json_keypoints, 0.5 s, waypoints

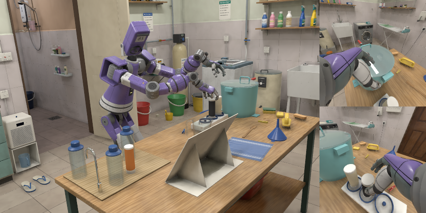R 640 140 202, -2 48 -88, 100 4 0, 62, tips 15 9 125, 24 85 126, 6 85 126, -10 42 60. L 637 347 329, 50 -28 -82, -48 -88 0, 64, tips 15 -7 125, 24 -86 126, 6 -86 126, -10 -40 66. Base. Camera 1333 -1782 742, -48 83 -28, 87 49 -5
{"right": {"points": [642.7, 82.9, 307.4, 599.5, 138.9, 202.1, 681.2, 141.8, 201.9], "thumb": [14.9, 8.5, 124.6], "index": [23.7, 85.4, 125.8], "middle": [5.8, 85.3, 125.7], "ring": [-9.9, 41.8, 60.1]}, "left": {"points": [577.3, 380.7, 427.8, 617.0, 310.3, 329.6, 657.5, 384.0, 329.2], "thumb": [15.3, -7.2, 124.9], "index": [23.9, -86.1, 125.7], "middle": [6.0, -86.3, 125.6], "ring": [-9.9, -40.2, 66.0]}, "base": [0.0, 0.0, 0.000]}

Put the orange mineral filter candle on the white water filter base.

{"right": {"points": [580.6, -110.5, 319.2, 572.5, -36.6, 215.8, 646.7, -77.5, 215.5], "thumb": [15.2, 6.7, 124.6], "index": [23.6, 86.2, 125.7], "middle": [5.7, 86.9, 125.6], "ring": [-9.9, 40.8, 65.1]}, "left": {"points": [577.1, 380.3, 428.1, 616.9, 310.0, 329.9, 657.4, 383.7, 329.5], "thumb": [15.2, -7.5, 124.9], "index": [23.9, -86.9, 125.7], "middle": [6.0, -85.9, 125.6], "ring": [-9.9, -40.2, 66.1]}, "base": [0.0, -0.2, 0.000]}
